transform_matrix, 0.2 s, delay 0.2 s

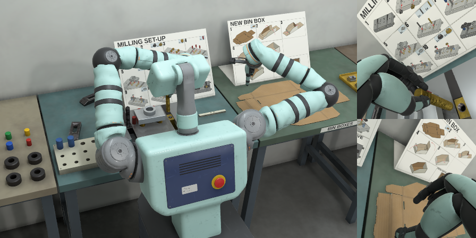R 420 -390 201, 0 0 -100, 81 -58 0, 29, tips 13 11 104, 13 68 105, 5 36 62. L 471 -71 163, 0 0 -100, -94 -34 0, 7, tips 12 -30 104, 20 -48 105, 5 -51 105. Base. Camera -892 449 1135, 74 -31 -60, -36 -93 4
right matrix: 0.585 0.811 0.005 0.420 0.811 -0.585 0.001 -0.390 0.004 0.003 -1.000 0.201; gripper: 0.029; thumb: 0.013 0.011 0.104; index: 0.013 0.068 0.105; middle: 0.005 0.036 0.062
left matrix: 0.337 -0.941 0.003 0.471 -0.941 -0.337 -0.002 -0.071 0.003 -0.002 -1.000 0.163; gripper: 0.007; thumb: 0.012 -0.030 0.104; index: 0.020 -0.048 0.105; middle: 0.005 -0.051 0.105
base: 0.000 0.000 0.000

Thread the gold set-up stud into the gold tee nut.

right matrix: 0.585 0.811 0.004 0.420 0.811 -0.585 0.001 -0.391 0.003 0.003 -1.000 0.201; middle: 0.005 0.037 0.062
left matrix: 0.339 -0.941 -0.002 0.470 -0.941 -0.339 -0.005 -0.072 0.004 0.004 -1.000 0.157; gripper: 0.000; thumb: 0.014 -0.043 0.100; index: 0.018 -0.041 0.103; middle: 0.005 -0.044 0.102
